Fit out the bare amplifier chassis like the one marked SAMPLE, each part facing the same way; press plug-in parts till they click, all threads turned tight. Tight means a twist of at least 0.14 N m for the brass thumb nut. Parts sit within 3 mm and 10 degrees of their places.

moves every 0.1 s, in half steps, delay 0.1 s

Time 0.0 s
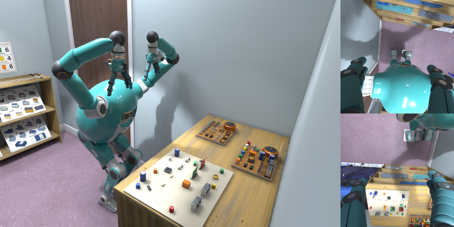C523 R440572499500600500546500589126t500425646i512574647m488574647e376551495 L475574581500600500454500411126t500575645i512426647m488426647e508552636

hold
R500496500 L500496500
R498486501e497488500 L498486501e494484505
R497472502e496472501 L497470502e491468507
R497458502499500498500e495460504 L497458502499500498500e489458506
R498450501e499456508 L500452500e490456503
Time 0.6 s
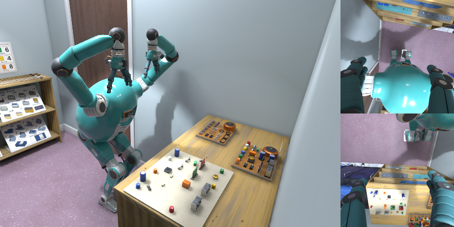C523 R440567499500600499546500589126t500425646i512574647m488574647e376548495 L474569581500600500453500411126t500575645i512426647m488426647e507549637

R500448500e502456509 L500448500e488454502
R500454500e501458504 L500454500e490456503
R500460500e498460504 L500460500e491458505
R499460498e498460504 L500460500e493460503
R500458500e498460504 L500460500e493460503
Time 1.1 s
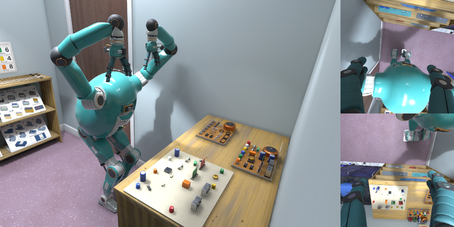C523 R439555499501600499546501589126t500425646i512574647m488574647e376536497 L474557581500600500454500411126t500575645i512426647m488426647e504537638

R500460500e498458504 L499460498e493458503
R500458500e498458504 L500458500e493458503
R500458500e498458504 L500458500e493458503
R500462500e495458504 L500462500e494460505
R502462499e495456504 L500462500e495460504
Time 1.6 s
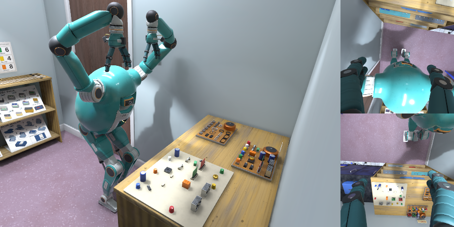C523 R439544499500600499546501589126t500425646i512574647m488574647e376524498 L474546581500600500454500411126t500575645i512426647m488426647e502525639

R503468498e494456502 L502466499e497462505
R503480498e494462499 L503478498e499468506
R503494498501500502500e498480497 L506494498501500502500e502486503
L504502499
R502500499
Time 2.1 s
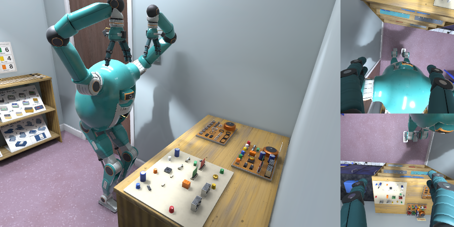C523 R440537499500600500546500589126t500425646i512574647m488574647e375514498 L475539581499600501453500411126t500575645i512426647m488426647e501517640

hold
hold
hold
B501498499
B504495498
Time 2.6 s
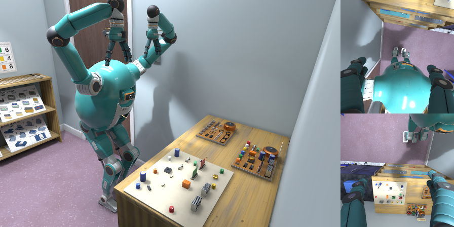C523 R440537499500600500546500589126t500425646i512574647m488574647e375515498 L475539581499600501453500412126t500575645i512426647m488426647e502517640

B508491497
B512487496
B515483495
B517480494
B520477493
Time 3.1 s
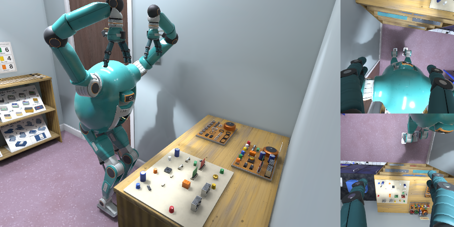C523 R441537490500600500547500588126t500425646i512574647m488574647e375515491 L477539571499600500452500412126t500575645i512426647m488426647e504517631

B523474492
B525471491
B527468490
B529466490
B531464489
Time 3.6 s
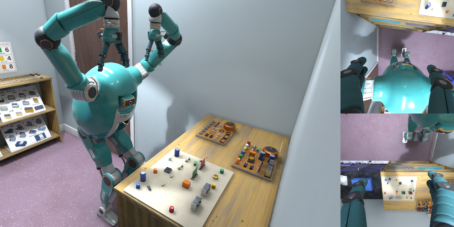C523 R441537468500600500550500587126t500425646i512574647m488574647e376515473 L480539549500600500449500414126t500575645i512426647m488426647e509517609

B532463489
B532462488
B533462488
R499500501 B533462488
B533461488
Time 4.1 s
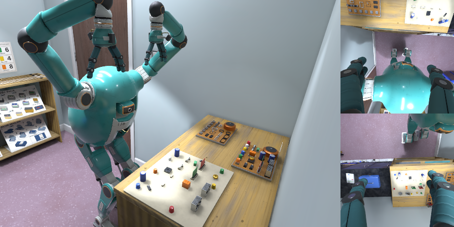C523 R441537440500600500554500584126t500425646i512574647m488574647e376515448 L483539519500600501445500416126t500575645i512426647m488426647e515517578

B532462488
B531463489
B530465489
B529466490
B527468490
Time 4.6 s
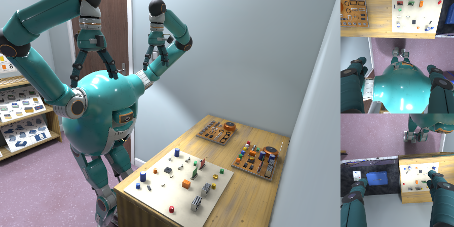C523 R440537413500600500558500582126t500425646i512574647m488574647e375515423 L485539489500600501442500419126t500575645i512426647m488426647e519517547

B525471491
B523474492
B520477493
B517480494
B514484495
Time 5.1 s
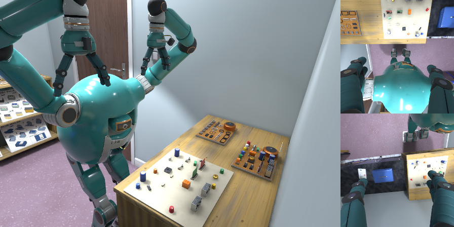C523 R438537394500600500560500580126t500425646i512574647m488574647e374515404 L486539469500600501440500420126t500575645i512426647m488426647e522517523

B511487496
B508491497
B505495498
hold
hold
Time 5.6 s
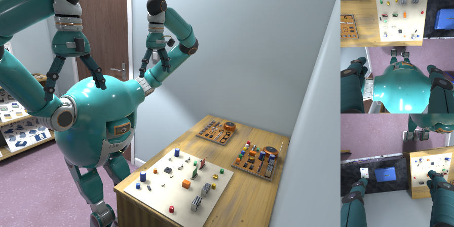C523 R437537385500600500561500579126t500425646i512574647m488574647e373515397 L486539460500600501438500421126t500575645i512426647m488426647e523517513

hold
hold
hold
hold
hold
